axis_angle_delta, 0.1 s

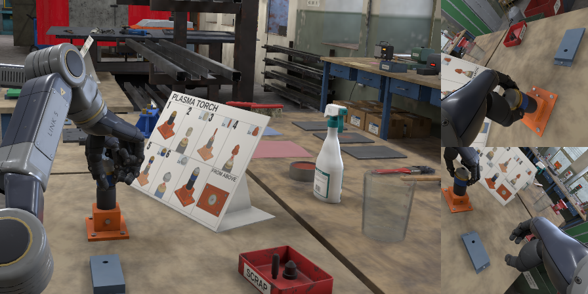R 454 -220 218, 5 1 -100, 97 23 5, 31, tips 15 24 124, 23 69 125, 6 70 126, -10 40 66, -21 39 60. L 569 59 130, 1 0 -100, -56 83 0, 35, tips 15 -22 124, 23 -72 125, 6 -71 125, -10 -42 56, -22 -42 51. Base. Camera 26 -1096 527, 58 78 -25, 81 -59 4

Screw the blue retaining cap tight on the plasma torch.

right position: 0.0 0.0 0.0; gripper: 3.1; thumb: 0.0 0.0 0.0; middle: 0.0 0.0 0.0; ring: 0.0 0.0 0.0; little: 0.0 0.0 -0.1
left position: -0.1 0.0 0.0; rotation: 0.00 0.03 -1.00 21.0; gripper: 2.0; thumb: 0.2 -3.7 -1.4; index: -0.2 2.2 -0.6; middle: -0.1 1.9 -0.7; ring: 0.0 0.0 0.0; little: 0.0 0.0 0.0
base: 0.0 0.0 0.0
